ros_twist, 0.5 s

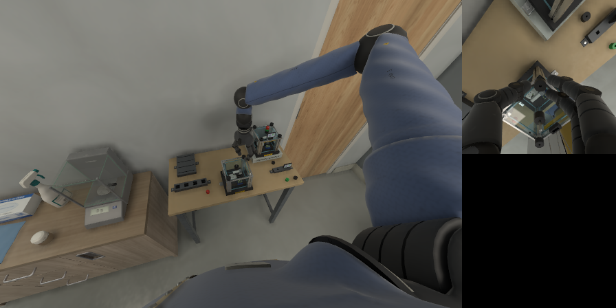R 707 -247 167, -4 -4 -100, -75 -66 6, 28, tips 0 -26 176, 15 24 178, -15 24 178. Base. Head -14 48. Camera 135 -26 859, 64 -16 -75, -25 -97 0

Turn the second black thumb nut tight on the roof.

twist: {linear: {x: -0.003, y: -0.001, z: 0.000}, angular: {x: -0.02, y: 0.00, z: 1.90}}
gripper: {position: 0.029}
thumb: {thumb_x: 0.000, thumb_y: 0.000, thumb_z: 0.000}
index: {index_x: 0.000, index_y: 0.000, index_z: 0.000}
middle: {middle_x: 0.000, middle_y: 0.000, middle_z: 0.000}
cmd_vel: {linear: {x: 0.000, y: 0.000}, angular: {z: 0.000}}
head: {pan: 0.00, tilt: 0.00}
